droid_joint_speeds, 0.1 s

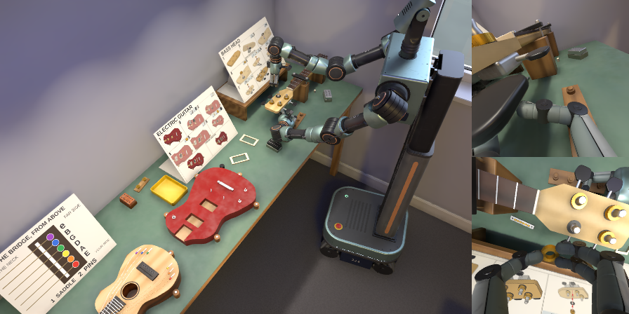R joints 52 -10 60 -9 -112 -90, 644 -164 188, 0 -5 -100, -8 100 -5, 16, tips 0 -19 129, 12 15 130, -12 13 131. L joints 33 -12 33 71 -78 -44, 528 -117 53, -5 -98 -21, -92 13 -37, 55, tips 0 -28 107, 12 -99 132, -12 -100 131. Torso joints 755. Base. Camera 140 1462 1497, 29 -60 -74, -93 -37 -6

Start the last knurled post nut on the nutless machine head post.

[-0.18, -0.23, 0.20, -0.13, 0.03, -1.19, 0.99, 0.000, 0.000, 0.000, 0.000, 0.000, 0.000, 0.000, 0.000, 0.000, 0.00, 0.00, 0.01, 0.00, 0.00, 0.00, 0.55, 0.000, 0.000, 0.000, 0.000, 0.000, 0.000, 0.000, 0.000, 0.000, 0.000, 0.000, 0.000, 0.00]
